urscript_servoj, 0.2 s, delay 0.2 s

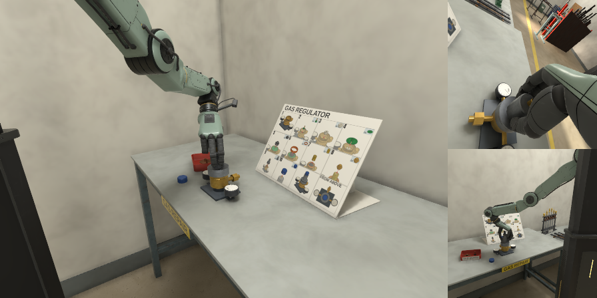R joints -70 42 34 -14 -110 157, 317 462 923, 0 0 -100, 3 -100 0, 35, tips 19 28 148, 31 82 150, 8 82 149, -13 51 68. Torso joints 833. Base. Camera 365 -385 1235, -3 95 -31, 100 1 -6
servoj([-1.2189, 0.7316, 0.5971, -0.2402, -1.9273, 2.7451])
rq_move(177)
set_thumb([0.019, 0.028, 0.148])
set_index([0.031, 0.082, 0.150])
set_middle([0.008, 0.082, 0.149])
set_ring([-0.013, 0.051, 0.068])
set_torso([0.833])
set_base([0.000, 0.000, 0.0000])

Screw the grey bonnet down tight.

servoj([-1.2256, 0.7136, 0.6292, -0.2650, -1.9310, 2.7027])
rq_move(171)
set_thumb([0.019, 0.026, 0.148])
set_index([0.031, 0.084, 0.150])
set_middle([0.008, 0.083, 0.149])
set_ring([-0.013, 0.050, 0.068])
set_base([0.000, 0.000, -0.0001])
